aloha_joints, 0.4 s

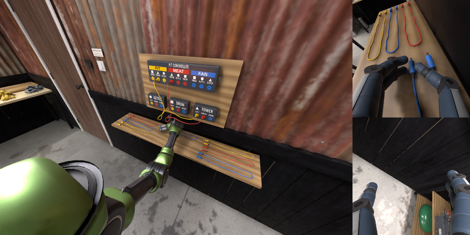R joints 6 -40 132 18 -63 27, 383 -244 738, 85 -24 -47, 23 -63 74, 126, tips 0 -75 146, 12 74 147, -12 74 147. L joints 10 40 65 -30 -59 133, 745 508 878, -1 86 -51, 93 -18 -32, 12, tips 0 15 145, 12 -14 146, -12 -14 147. Torso joints 491. Base. Head 27 34. Camera 111 41 1515, 73 38 -57, 46 -89 0
[0.176, 0.691, 1.128, -0.528, -1.036, 2.326, 0.10, 0.000, 0.015, 0.145, 0.012, -0.014, 0.146, -0.012, -0.014, 0.147, 0.108, -0.707, 2.305, 0.311, -1.098, 0.475, 1.00, 0.000, -0.075, 0.146, 0.012, 0.074, 0.147, -0.012, 0.074, 0.147, 0.491, 0.000, 0.000, 0.000, 0.478, 0.600]

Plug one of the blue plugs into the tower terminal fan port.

[0.149, 0.567, 1.334, -0.642, -1.205, 2.438, 0.10, 0.000, 0.015, 0.145, 0.012, -0.014, 0.146, -0.012, -0.014, 0.146, 0.108, -0.706, 2.305, 0.310, -1.098, 0.476, 1.00, 0.000, -0.075, 0.146, 0.012, 0.074, 0.147, -0.012, 0.074, 0.147, 0.491, 0.000, 0.000, 0.000, 0.478, 0.600]
